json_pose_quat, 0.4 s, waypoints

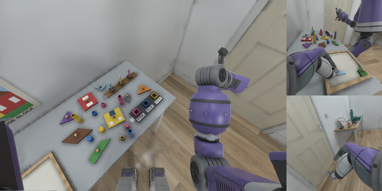R 432 -381 191, 66 -38 -64, -50 -87 0, 26, tips 15 18 124, 15 75 126, 6 44 75, -10 40 66. L 19 502 66, -46 -45 -77, -69 72 -1, 2, tips 15 -35 125, 16 -59 126, 7 -44 69, -10 -40 61. Base. Head 0 59. Camera 102 0 592, 52 0 -86, 0 -100 0
{"right": {"position": [0.432, -0.381, 0.191], "rotation": [0.110, 0.875, -0.234, 0.409], "gripper": 0.026, "thumb": [0.015, 0.018, 0.124], "index": [0.015, 0.075, 0.126], "middle": [0.006, 0.044, 0.075], "ring": [-0.010, 0.040, 0.066]}, "left": {"position": [0.019, 0.502, 0.066], "rotation": [0.316, 0.348, -0.873, 0.131], "gripper": 0.002, "thumb": [0.015, -0.035, 0.125], "index": [0.016, -0.059, 0.126], "middle": [0.007, -0.044, 0.069], "ring": [-0.010, -0.040, 0.061]}, "base": [0.000, 0.000, 0.000], "head": [0.001, 1.029]}

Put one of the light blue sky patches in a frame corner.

{"right": {"rotation": [0.111, 0.876, -0.229, 0.409], "thumb": [0.015, 0.019, 0.124], "middle": [0.006, 0.044, 0.074], "ring": [-0.010, 0.040, 0.067]}, "left": {"position": [0.010, 0.507, 0.044], "rotation": [0.319, 0.346, -0.874, 0.124], "gripper": 0.000, "thumb": [0.015, -0.040, 0.124], "index": [0.016, -0.055, 0.124]}}
